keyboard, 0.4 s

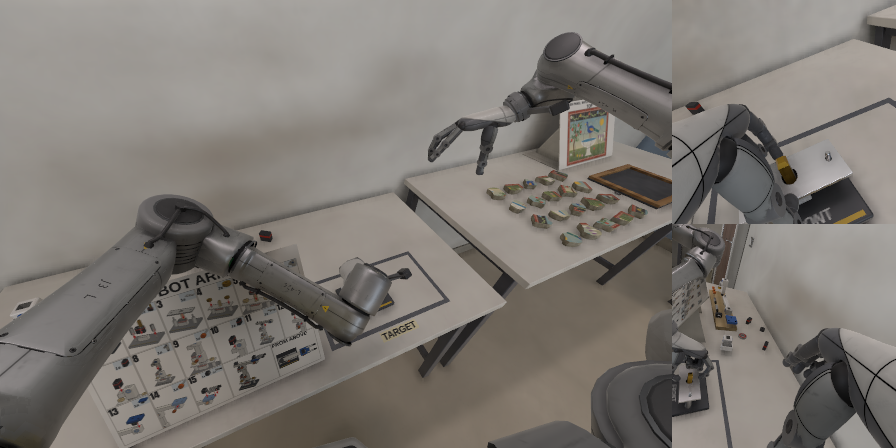R 302 285 553, -23 96 -14, -94 -17 31, 104, tips 9 -10 133, 25 112 135, 6 113 135, -11 113 131. L 79 575 389, 26 96 12, 41 1 -91, 27, tips 15 -21 123, 17 -81 124, 7 -48 68, -11 -46 60. Base. Camera 638, 0 66 75, 100 0 0

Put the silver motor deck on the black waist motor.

L> a1 f3 x15
